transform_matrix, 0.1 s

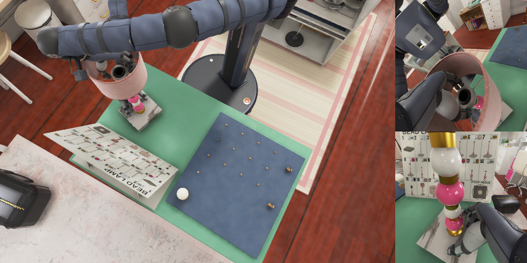R 550 41 42, -14 57 -81, 97 23 0, 58, tips 16 -3 125, 15 98 125, 6 43 75, -10 41 66, -22 39 59. L 548 54 356, 1 0 -100, 99 -10 0, 54, tips 17 -12 124, 24 -82 125, 6 -81 126, -10 -43 56, -22 -42 51. Base. Camera 602 554 1081, -18 -24 -95, -80 60 0
right matrix: -0.185 0.973 -0.138 0.550 0.790 0.231 0.568 0.041 0.585 -0.004 -0.811 0.042; gripper: 0.058; thumb: 0.016 -0.003 0.125; index: 0.015 0.098 0.125; middle: 0.006 0.043 0.075; ring: -0.010 0.041 0.066; little: -0.022 0.039 0.059
left matrix: 0.104 0.995 0.005 0.548 0.995 -0.104 0.005 0.054 0.005 0.005 -1.000 0.356; gripper: 0.054; thumb: 0.017 -0.012 0.124; index: 0.024 -0.082 0.125; middle: 0.006 -0.081 0.126; ring: -0.010 -0.043 0.056; little: -0.022 -0.042 0.051
base: 0.000 0.000 0.000

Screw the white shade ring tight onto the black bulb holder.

right matrix: -0.191 0.973 -0.132 0.549 0.797 0.232 0.558 0.039 0.573 0.001 -0.819 0.030; gripper: 0.044; thumb: 0.005 0.002 0.124; index: 0.014 0.095 0.126; little: -0.021 0.039 0.059
left matrix: -0.327 0.945 0.000 0.549 0.945 0.327 0.003 0.056 0.003 0.001 -1.000 0.354; gripper: 0.057; thumb: 0.017 -0.011 0.124; index: 0.024 -0.083 0.125; middle: 0.006 -0.082 0.126; ring: -0.010 -0.042 0.058; little: -0.022 -0.041 0.053
base: 0.000 0.000 0.001
